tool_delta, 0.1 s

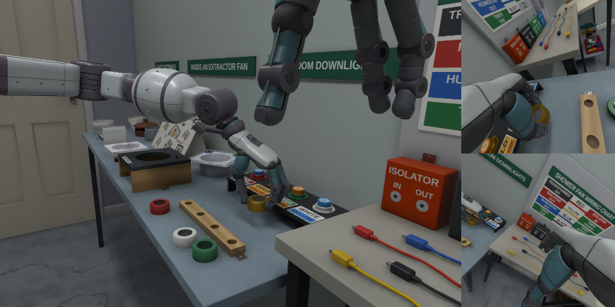R 93 24 276, 0 100 0, 86 0 50, 119, tips 21 -14 152, 30 130 154, 6 130 155. L 69 305 721, 2 100 0, -92 2 40, 44, tips 22 -24 153, 29 -89 154, 6 -89 154. Base. Camera 379, 0 25 97, 100 -1 0

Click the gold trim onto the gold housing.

R500500500t500500500 L445499485500500497485t503467491i499523494m501512496
